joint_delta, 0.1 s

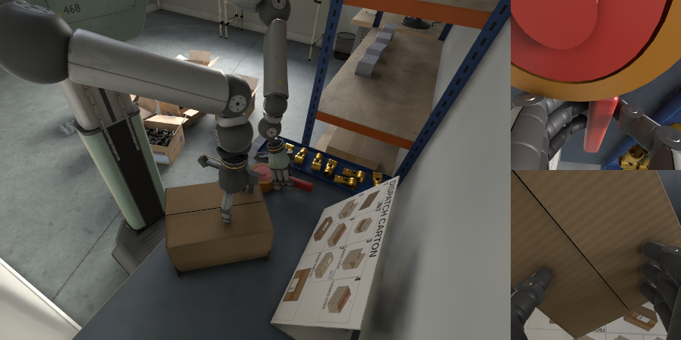R joints 86 1 -113 62 -67 8 42, 576 6 209, -2 2 -100, -37 93 3, 91, tips 0 -55 145, 23 53 146, 0 54 146, -23 53 146. L joints 68 38 -122 81 -31 -29 60, 553 303 34, 35 12 -93, -35 94 -1, 16, tips 0 21 144, 23 -12 146, 0 -13 146, -23 -14 146. Torso joints 926. Base. Camera 883 -298 776, -44 54 -72, 75 66 4

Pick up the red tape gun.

R495500497492504505492498t500501500i500500500m500499500r500499501 L500499501500498500501485t500470485i500517493m500516493r500514495 B500500500
